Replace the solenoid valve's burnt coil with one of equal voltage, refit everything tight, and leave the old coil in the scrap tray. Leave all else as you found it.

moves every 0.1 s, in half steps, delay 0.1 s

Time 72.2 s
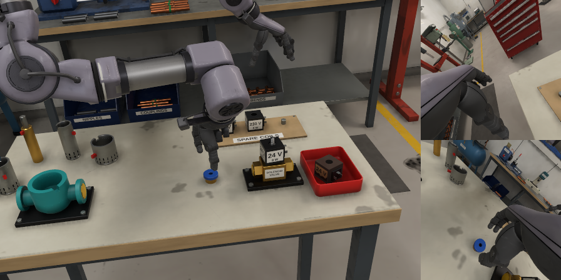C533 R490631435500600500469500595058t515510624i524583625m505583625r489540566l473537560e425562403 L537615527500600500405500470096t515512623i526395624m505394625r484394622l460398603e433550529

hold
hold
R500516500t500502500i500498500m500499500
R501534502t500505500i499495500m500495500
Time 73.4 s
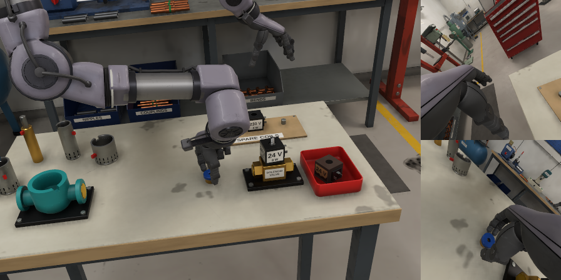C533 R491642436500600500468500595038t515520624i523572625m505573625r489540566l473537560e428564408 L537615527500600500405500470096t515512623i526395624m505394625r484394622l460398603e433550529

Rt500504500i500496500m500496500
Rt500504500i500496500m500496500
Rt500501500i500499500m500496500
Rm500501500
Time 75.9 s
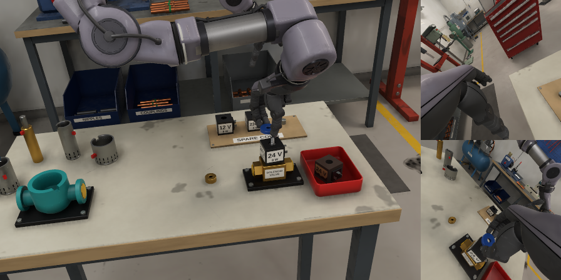C533 R524614434500600500457499590027t514525624i522567625m505567625r488543556l472540551e459553413 L537615527500600500405500470096t515512623i526395624m505394625r484394622l460398603e433550529

hold
hold
hold
R500512500
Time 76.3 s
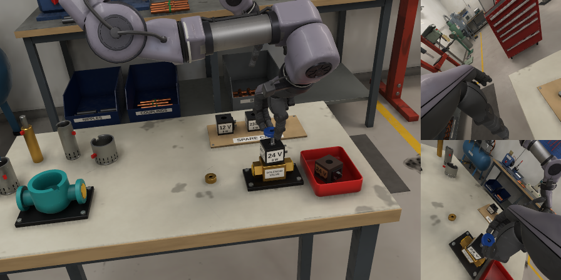C533 R525615434500600500457500590027t514525624i522567625m505567625r488543556l472540551e460552414 L537615527500600500405500470096t515512623i526395624m505394625r484394622l460398603e433550529

R499522498
R498526499
R500524500
R499516502t502512497
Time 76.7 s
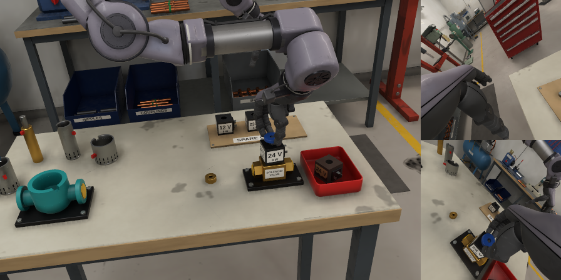C533 R525620434500600500457500590027t514525624i522567625m505567625r488543556l472540551e461552415 L537615527500600500405500470096t515512623i526395624m505394625r484394622l460398603e433550529

hold
R498502499
hold
Rt501509499i500496500m500496499
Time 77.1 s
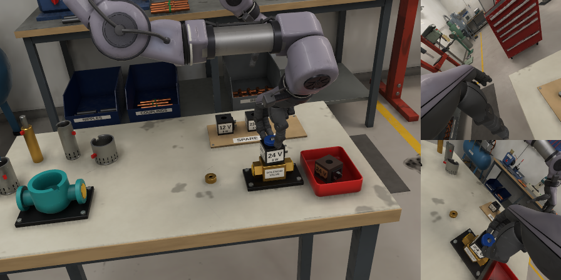C533 R525621434500600500457500590027t514525624i522567625m505566625r488543556l472540551e461552416 L537615527500600500405500470096t515512623i526395624m505394625r484394622l460398603e433550529

Rt500503500i500499500m500499500
Rt500499500i500501500m500501500
hold
Ri500501500m500501500
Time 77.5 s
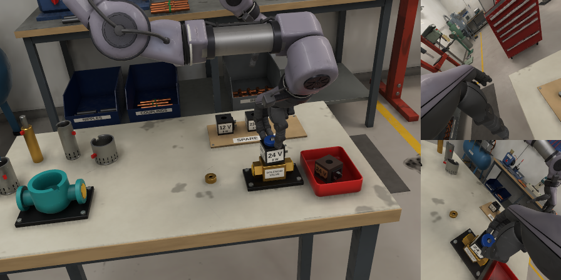C533 R525621434500600500457500590030t514523625i522567625m505567625r488543556l472540551e461552416 L537615527500600500405500470096t515512623i526395624m505394625r484394622l460398603e433550529

R500502500t500499500i500502500m500502500
R500498500500498500500t500497500i500504500m500504500
R498482499t500493499i501509500m500510500r500499503l500499502
R494464500500500500500t501491499i501514500m500512500r500498506l500498505
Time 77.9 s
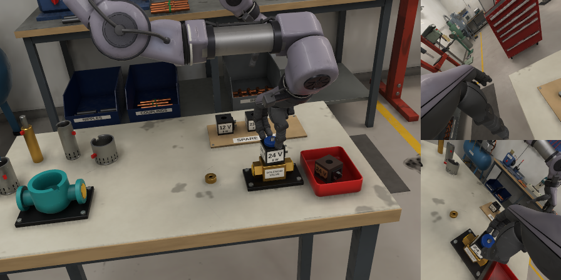C533 R525620434500600500456500590035t514521624i523570625m505570625r488543556l472540551e462552416 L537615527500600500405500470096t515512623i526395624m505394625r484394622l460398603e433550529

R466464501500498500500t501494500i501508500m500508500r500497507l501498506
R431474503500496500500r500499506l500499505
R405490504502492501500r500500504l500500504
R399498505501490502500l500500502
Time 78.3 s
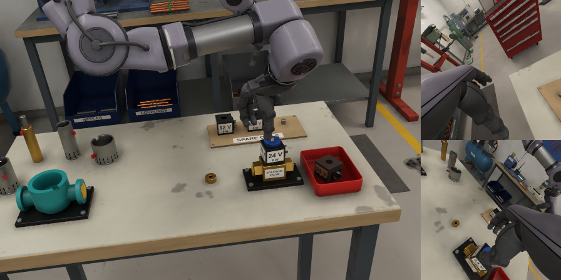C533 R515614435501600500455501589052t515513624i524580625m505580625r489540564l473538558e453556410 L537615527500600500405500470096t515512623i526395624m505394625r484394622l460398603e433550529

R401512505501490502500r500500502
R405530504500490500500
R424556504500492500500
R451574503
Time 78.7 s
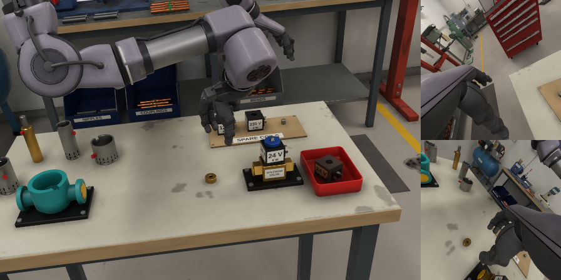C533 R495617435501600500448501586052t515513624i524580625m505580625r489540566l473538559e434561404 L536615527500600500405500470096t515512623i526395624m505394625r484394622l460398603e433550529

R476576504501498502500
R491566502
R500552500500498500500
R500536500
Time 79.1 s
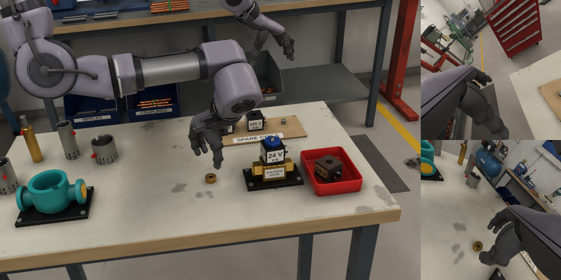C533 R491633436499600500447499585052t515513624i524580625m505580625r489540566l473538559e430563408 L537615527500600500405500470096t515512623i526395624m505394625r484394622l460398603e433550529

R500518500
hold
hold
hold
R501518498t500504500i500497500m500497500
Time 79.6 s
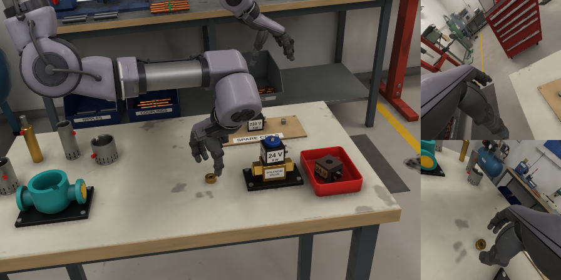C533 R491636436500600500447500585052t515513624i524580625m505580625r489540566l473538559e431563411 L537615527500600500405500470096t515512623i526395624m505394625r484394622l460398603e433550529

R499536498t500505500i500495500m500496500
R498542499t500505500m500496500
R500534500t500504500i500496500m500496500
R500520500t500504500i500496500m500496500
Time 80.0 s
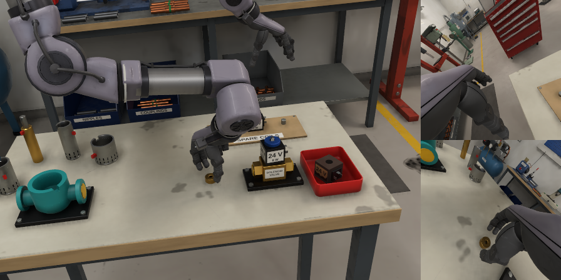C533 R490642436500600500447499585044t515518624i523576625m505576625r489540566l473538559e433564413 L537615527500600500405500470096t515512623i526395624m505394625r484394622l460398603e433550529

Rt500504500m500496500
Rt500504500i500496501m500496501
R500500500t500504500m500496501
Rt500504500i500496500m500496500
